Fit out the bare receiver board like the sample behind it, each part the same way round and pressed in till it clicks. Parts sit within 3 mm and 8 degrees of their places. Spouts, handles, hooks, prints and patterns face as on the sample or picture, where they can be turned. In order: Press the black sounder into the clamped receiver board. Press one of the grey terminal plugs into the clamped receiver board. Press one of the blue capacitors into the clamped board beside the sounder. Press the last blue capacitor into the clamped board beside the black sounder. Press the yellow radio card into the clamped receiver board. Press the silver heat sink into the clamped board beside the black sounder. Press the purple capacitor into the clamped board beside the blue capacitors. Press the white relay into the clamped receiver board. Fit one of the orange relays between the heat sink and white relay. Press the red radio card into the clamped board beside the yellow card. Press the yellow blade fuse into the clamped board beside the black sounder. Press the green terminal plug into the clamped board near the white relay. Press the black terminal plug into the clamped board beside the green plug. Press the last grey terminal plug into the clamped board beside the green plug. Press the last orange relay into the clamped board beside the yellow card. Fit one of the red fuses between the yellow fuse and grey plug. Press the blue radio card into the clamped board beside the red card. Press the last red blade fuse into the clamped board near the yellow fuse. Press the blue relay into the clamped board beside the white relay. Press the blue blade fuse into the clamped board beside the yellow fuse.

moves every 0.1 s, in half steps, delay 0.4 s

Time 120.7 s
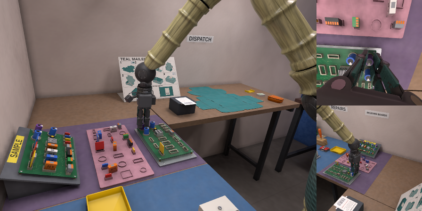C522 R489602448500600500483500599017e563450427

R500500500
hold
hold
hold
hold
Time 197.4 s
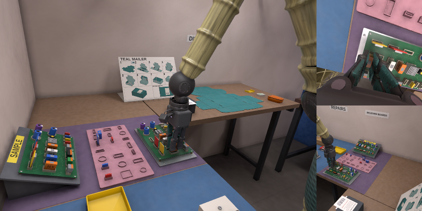C522 R521602405500600500460500592012e576436407

R500520500
R500524500
R500528500
R500532500
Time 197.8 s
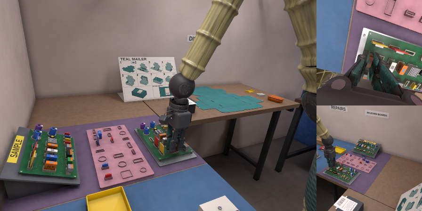C522 R521602405499600500460499592012e575437406

R500530500
R500534500
R497502500
R500502500
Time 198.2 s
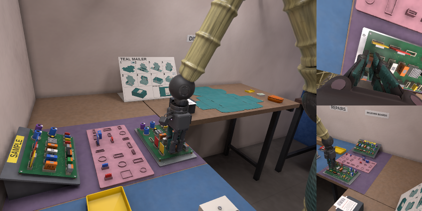C522 R521603405500600501460499592012e574438406

hold
hold
hold
hold
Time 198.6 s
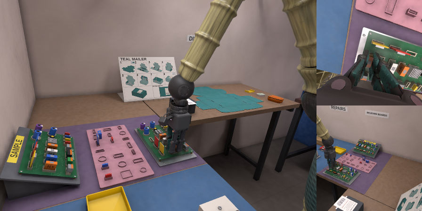C522 R521604405500600500460500592012e575438407

R500502500500500500510
R500502500500500500508
hold
hold
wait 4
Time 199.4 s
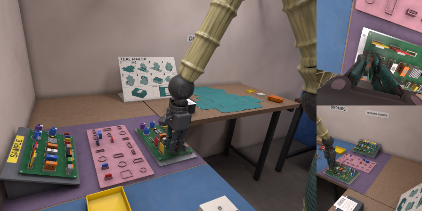C522 R521604405500600500460500592012e575438406

R501498499
R501486499
R500472500
R500462500
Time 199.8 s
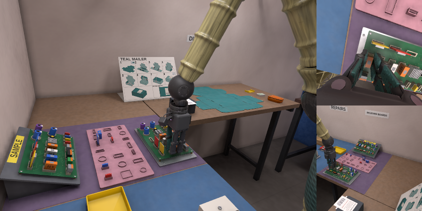C522 R521604405500600500460500592020e574438407

R499460499
R483464489
R465470476
R441480463
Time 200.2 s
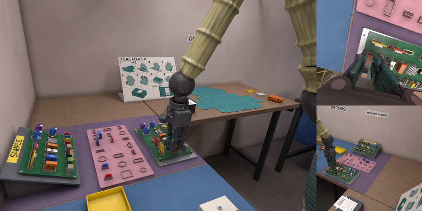C522 R521599405500600500461500592020e579435407

R421492451
R410502445
R409508444
R410512442
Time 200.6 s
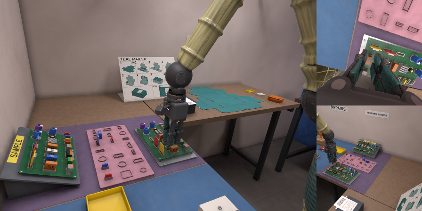C522 R514592401500600500460500592020e581434404

R409516444
R409520444
R410520445
R416520448
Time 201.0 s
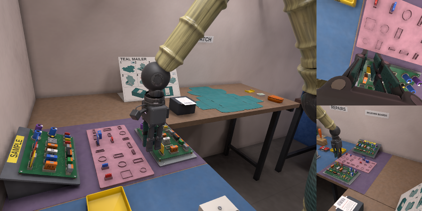C522 R494593389501600501461500592020e568441396

R424520454
R444518465
R465514478
R485508490
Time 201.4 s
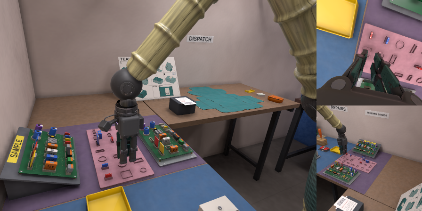C522 R475598377501600501460500592020e556451389

hold
hold
hold
hold
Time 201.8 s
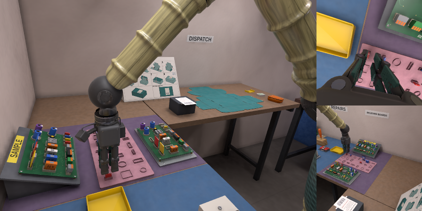C522 R466601372500600500460500592020e550457385

R503510497
R503522494
R503526494
R500524497
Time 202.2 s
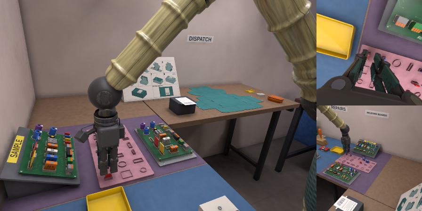C522 R466601372500600500460500592020e550457385

R500514500
hold
hold
hold
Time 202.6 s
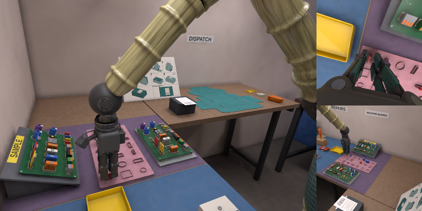C522 R466606371500600500460500592020e547459384

R500500500500500500480
hold
hold
R501498499
hold
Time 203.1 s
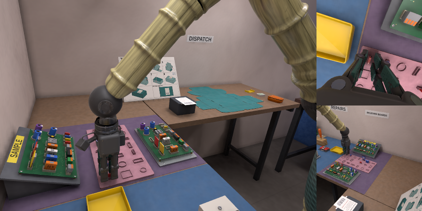C522 R466607371500600500460500592020e547460385

hold
R500496500
R500490500
R500482500
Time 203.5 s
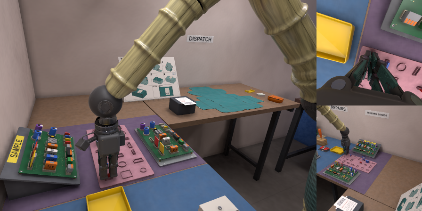C522 R466607371500600500460500592004e547460385

R503476500
R508474509
R520474526
R535472550
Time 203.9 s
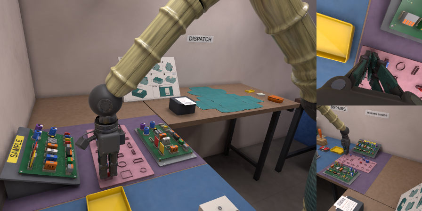C522 R466605371500600500460500592004e548459385

R550472571
R560472584
R563476587
R563478587
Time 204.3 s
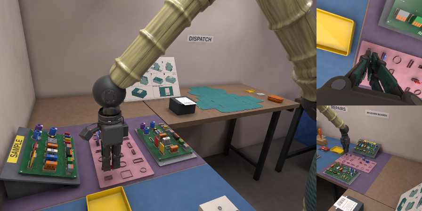C522 R470599377500600500460500592004e553453389

R563478590
R563478590
R563482590
R564488588
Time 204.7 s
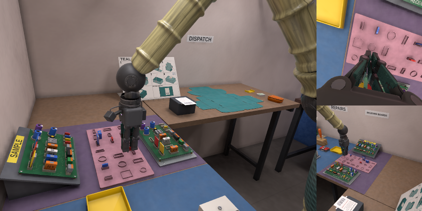C522 R484594395499600500460500592004e563445402

R563494590
R563504590
R563514590
R560524584
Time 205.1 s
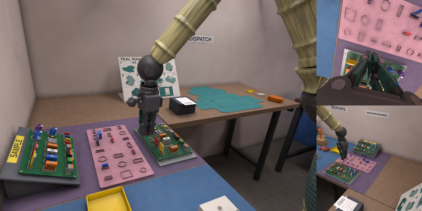C522 R497590414499600500460500592004e575439415

R554532578
R545534563
R529532541
R517524523
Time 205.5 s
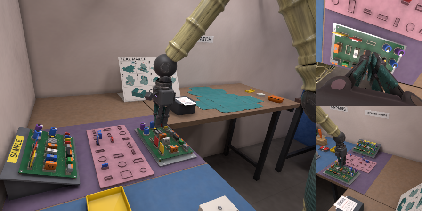C522 R512593436500600500460500592004e583437428

hold
hold
hold
R500500500
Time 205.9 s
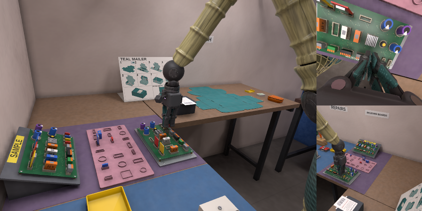C522 R518599444500600500460500592004e583440434

R500502500
R500504500
R499506499
R499508499
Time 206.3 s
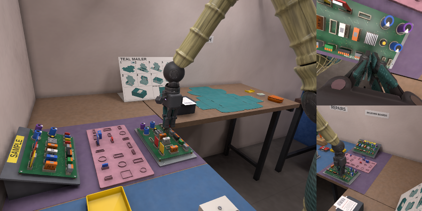C522 R518599444500600500460500592004e583440434

R500510500
R500510500
R501510499
R501514499
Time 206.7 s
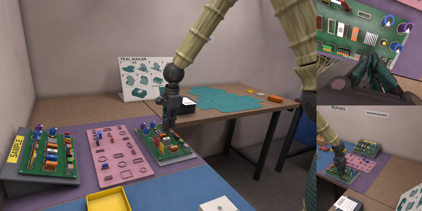C522 R518601444500600500460500592004e581440434

R500516500
R500518500
R500522500
R500526500
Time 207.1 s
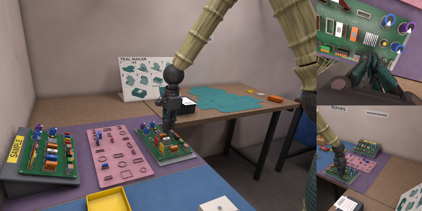C522 R518602444500600501460499592004e580441434

R500526500
R500528500
R500532500
R500538500
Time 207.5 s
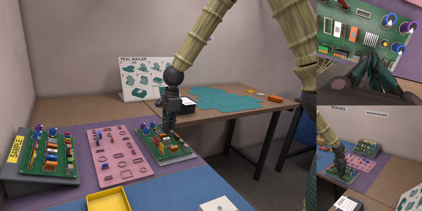C522 R518603444500600500460500592004e579442434

R499502501
hold
hold
hold
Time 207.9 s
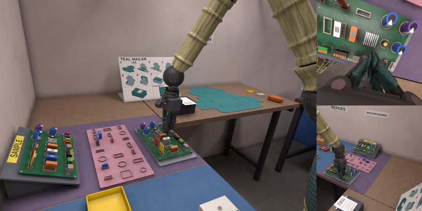C522 R518604444500600501461499592004e578442434

hold
hold
R500500500
hold
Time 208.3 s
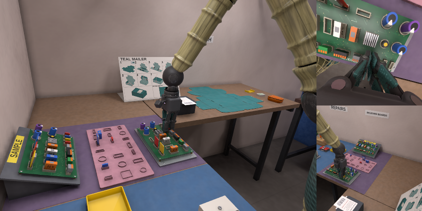C522 R518604444500600500460500592004e579442435

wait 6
R500500500500500500510
R500500500500500500504
hold
hold
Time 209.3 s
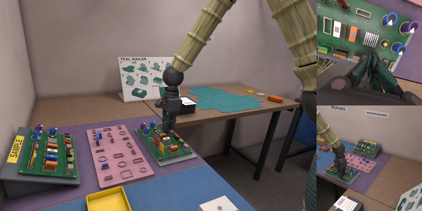C522 R518604444500600500460500592004e579442435

hold
R501492499
R501484499
R501478499
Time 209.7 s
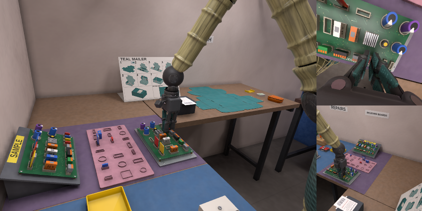C522 R518604444500600500460500592010e579442435

R499478499499502501500
R486480494499510501500
R469482488500520500500
R455482483501528499500
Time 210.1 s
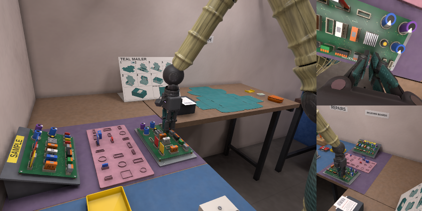C522 R518601444500600500460500592010e581440434

R445484478500534500500
R442488478500536500500
R442492481500538500500
R441494480500538500500
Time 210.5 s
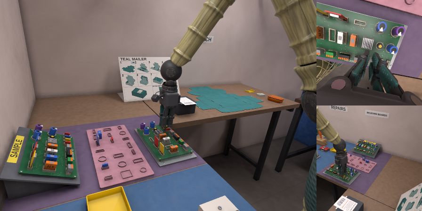C522 R512597442500600500473500596010e580440430

R441496477499538501500
R442498478499536501500
R444500480500536500500
R442498478500536500500
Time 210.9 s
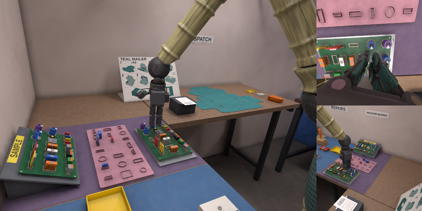C522 R499595438500600500501500600010e572442420

R441498477501538501500
R441500480501538501500
R441500480499536501500
R441502480499536501500
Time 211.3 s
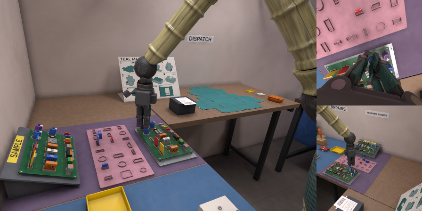C522 R487595433500600500528500596010e563446410

R442500481499538501500
R442500478500538500500
R442500478500538500500
R442502478501536501500
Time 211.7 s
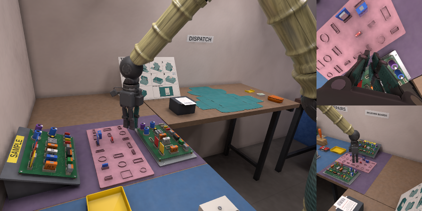C522 R474595429500600500554500584010e555452401

R442502481501536501500
R442500481499536501500
R444500480499536501500
R455502483500530500500
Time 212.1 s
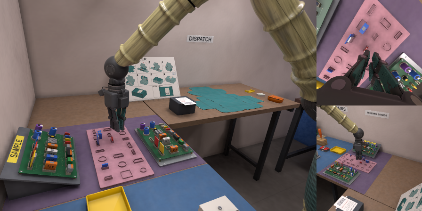C522 R461595424500600500576500565010e547459391

R468500487501520501500
R485498493500510503500
R496498499500504500500
hold
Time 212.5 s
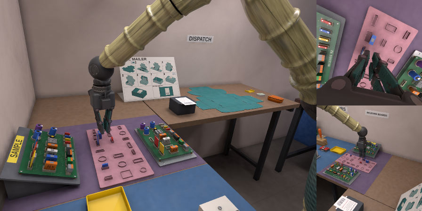C522 R449595420500600500590500544010e541467384

R500502500500500500500
R501500499499500501511
R499502499
R496508499
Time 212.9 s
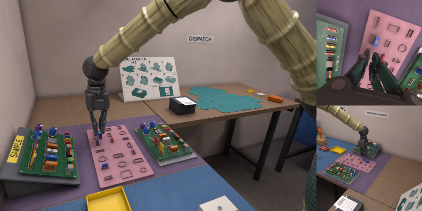C522 R447595419500600500592500539010e540469383

R494512497
R496514499
R499520499
R499530499
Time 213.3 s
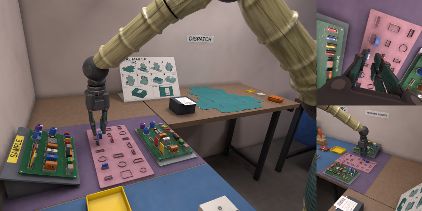C522 R447596419500600499592501539021e539469384

R499530499
R500522500
R500510500
hold
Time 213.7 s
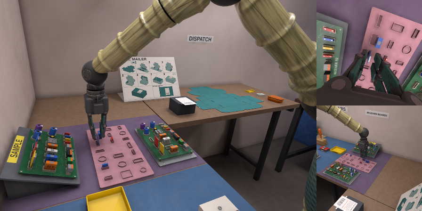C522 R446601419500600499592501539021e537472384

R500500500
hold
R501498499500500500479
hold
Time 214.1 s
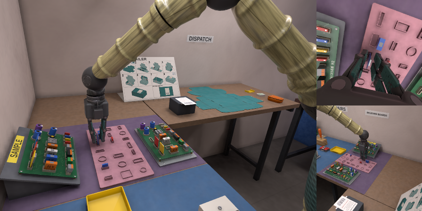C522 R446604419500600499592501539021e536473384

hold
R500500500
hold
R500490500
R500476500503500500500
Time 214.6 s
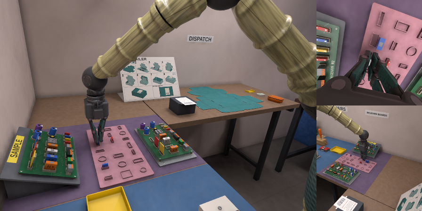C522 R446604419500600499592500539006e536473384

R506464500
R513460499500500500500
R534464503
R558472508
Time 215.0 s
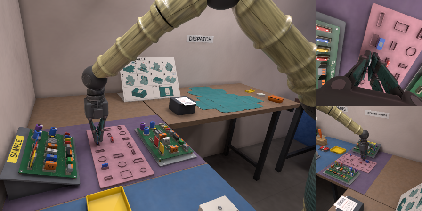C522 R446602419500600500592500539006e537472384

R581478508
R595482508
R602488510
R603492511e551452495
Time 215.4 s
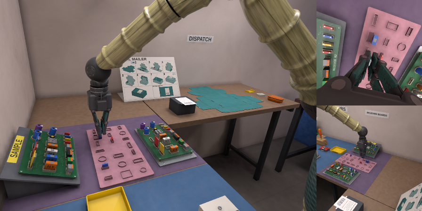C522 R453595420499600500592501539006e543464383

R600498511
R599504510
R593512509
R585518509
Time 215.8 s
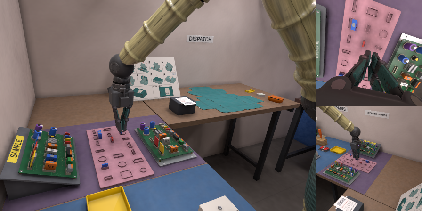C522 R474592422499600500592501539006e555452383

R564524508
R541528505
R520520503
hold
